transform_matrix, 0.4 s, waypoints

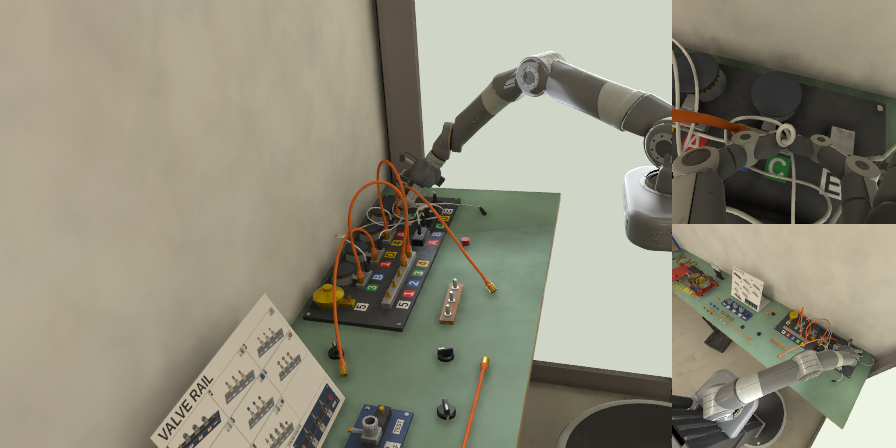R 804 -353 57, 62 12 -78, 18 -98 -1, 4, tips 0 -15 157, 30 126 156, 0 12 162, -30 123 158. Base. Camera 277 1547 1019, 33 -83 -46, -94 -31 -12
matrix: 0.765 0.183 0.618 0.804 0.136 -0.983 0.123 -0.353 0.629 -0.010 -0.777 0.057; gripper: 0.004; thumb: 0.000 -0.015 0.157; index: 0.030 0.126 0.156; middle: 0.000 0.012 0.162; ring: -0.030 0.123 0.158
base: 0.000 0.000 0.000

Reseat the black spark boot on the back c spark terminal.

matrix: 0.767 0.184 0.615 0.803 0.136 -0.983 0.123 -0.353 0.628 -0.011 -0.779 0.044; gripper: 0.000; thumb: 0.000 0.009 0.140; middle: 0.000 -0.030 0.125; ring: -0.030 0.126 0.155
